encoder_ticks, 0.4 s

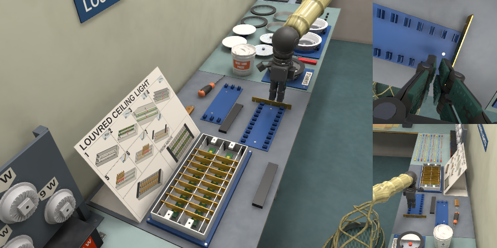R joints 112 59 54 128 88 69 -108, 573 -260 84, 1 1 -100, -11 -99 -1, 8. Torso joints 607. Camera 515 742 812, 31 -69 -66, -94 -34 -8
3317,2723,2664,3500,3049,2837,817,8,607

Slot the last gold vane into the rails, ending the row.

3338,2780,2643,3512,3041,2854,775,9,607
